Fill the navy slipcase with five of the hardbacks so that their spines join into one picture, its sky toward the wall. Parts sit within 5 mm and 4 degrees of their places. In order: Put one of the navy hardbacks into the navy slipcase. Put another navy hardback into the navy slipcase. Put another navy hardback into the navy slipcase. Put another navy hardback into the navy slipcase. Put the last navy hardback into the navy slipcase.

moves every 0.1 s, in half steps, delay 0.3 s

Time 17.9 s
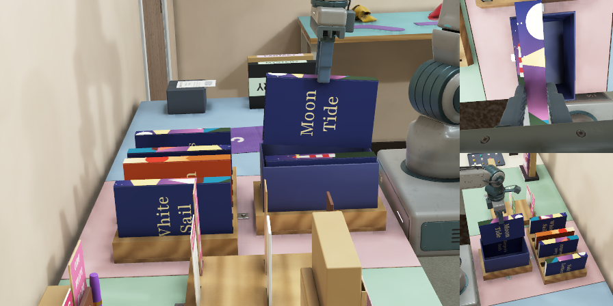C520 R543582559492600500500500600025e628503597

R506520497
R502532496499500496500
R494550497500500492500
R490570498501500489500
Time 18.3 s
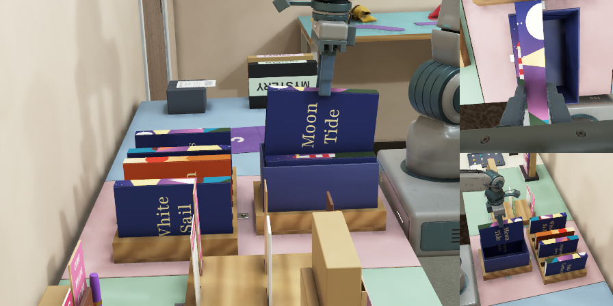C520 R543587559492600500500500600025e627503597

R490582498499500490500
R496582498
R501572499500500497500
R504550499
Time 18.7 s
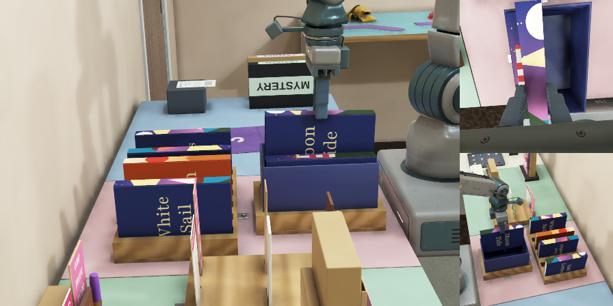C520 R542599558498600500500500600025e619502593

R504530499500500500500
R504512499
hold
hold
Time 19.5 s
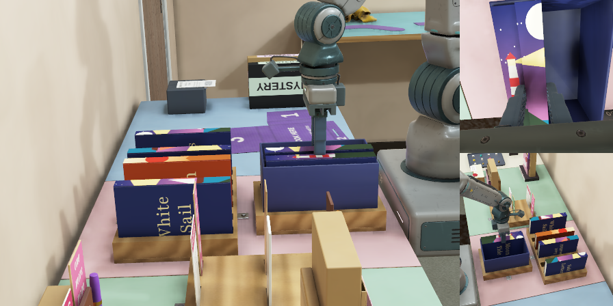C520 R541614558500600500500500600030e607501588

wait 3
R492482510
R478462520
R454454539
R432460556
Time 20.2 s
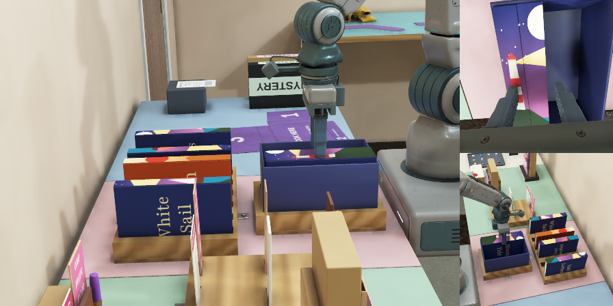C520 R541614558500600500500500600045e607501588

R418476570
R415492573
R415500573
R415502573
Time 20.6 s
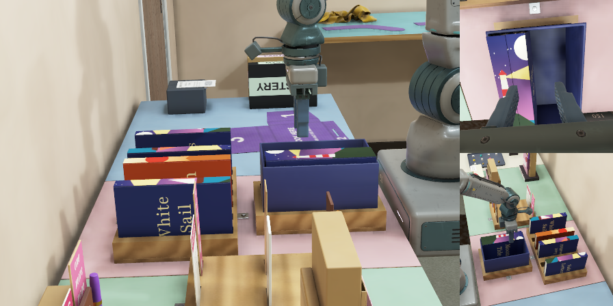C520 R531605565500600500500500600045e607501589

R413502574
R413504574
R419504569
R426502562
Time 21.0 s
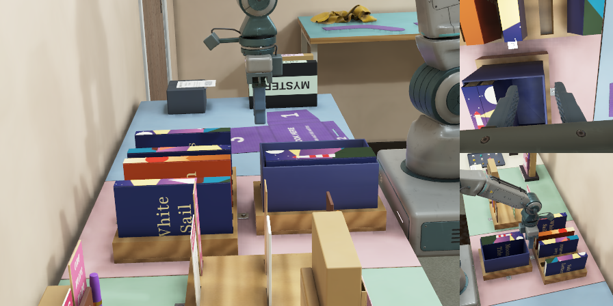C520 R513604581500600499500501600045e593503587

R443502547e422528498
R463502531
R484500515
hold
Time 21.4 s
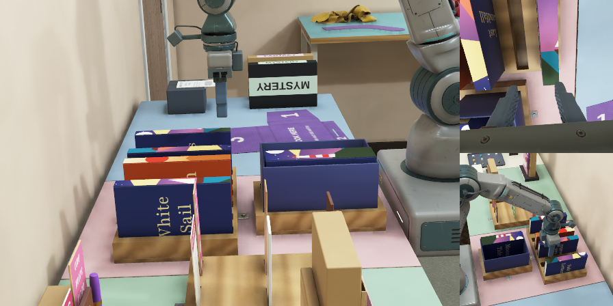C520 R495605595500600499500501600045e577507587

hold
hold
R487506498
R470512500
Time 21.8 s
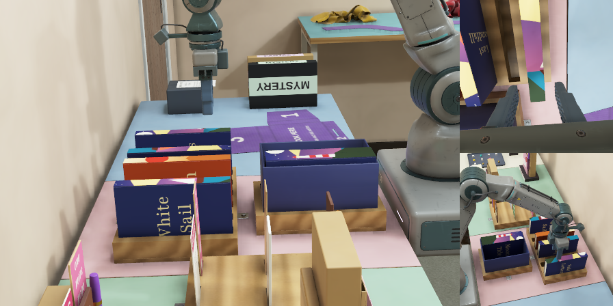C520 R489605600500600499500501600045e572509587

R453524499
R445534499
R455540498
R472542499500500500500
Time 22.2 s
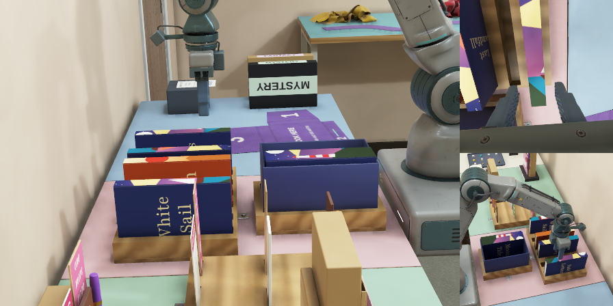C520 R486606600500600499500501600045e569510587

R489534499
R496524501
R501512501
R503504500
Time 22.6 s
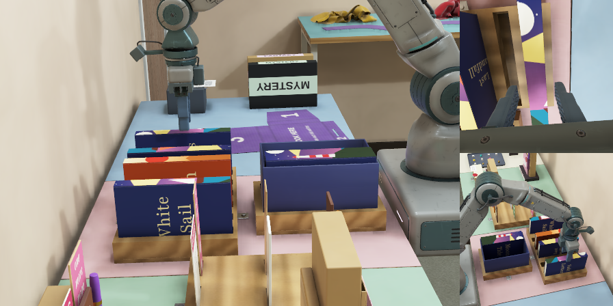C520 R476613599501600499500501600045e558516587

hold
R503500500500500500460
R503500500500500500460
R503500500500500500469
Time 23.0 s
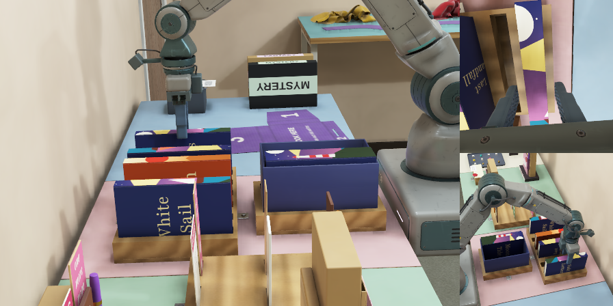C520 R475617599500600499500501600045e556517587

hold
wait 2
R503482500
R503462500
R503430500
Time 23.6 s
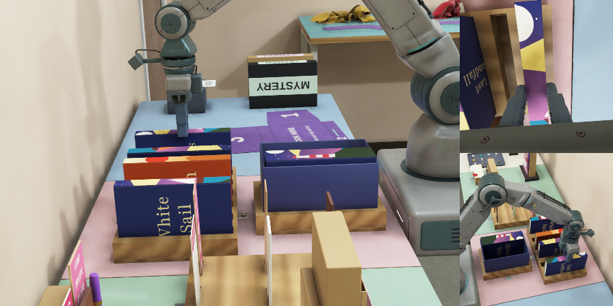C520 R476617599500600499500501600025e556517587

R503408500
R504394499
R512394495
R529402487500500503500
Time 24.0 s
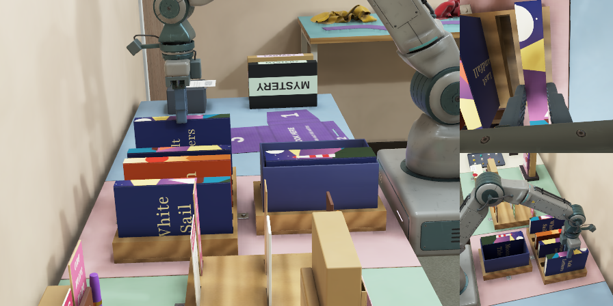C520 R476609599501600499500501600025e559516587

R548414478
R569436466500500503500
R584458458500500503500
R593480453501500504500
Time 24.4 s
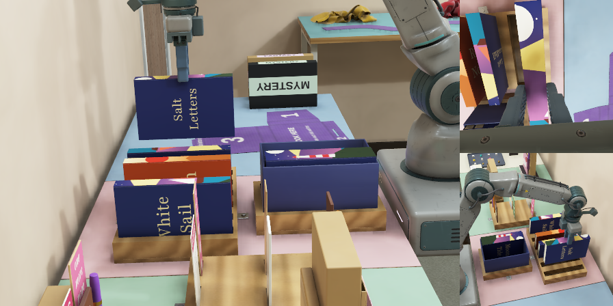C520 R479585598500600499500501600025e567511587

R596494453501500504500
R596500453498500504500
R596500453
R596498453500500503500
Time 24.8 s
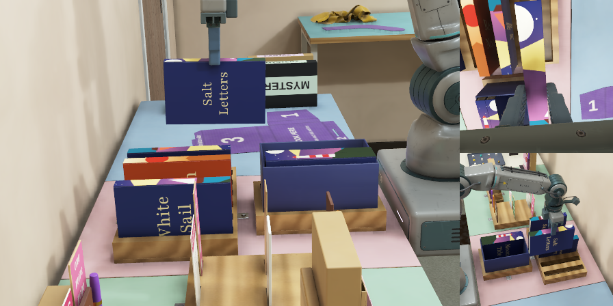C520 R496578589497600500500500600025e586504587

R596500453500500503500
R597500452500500503500
R596500453500500503500
R590502456
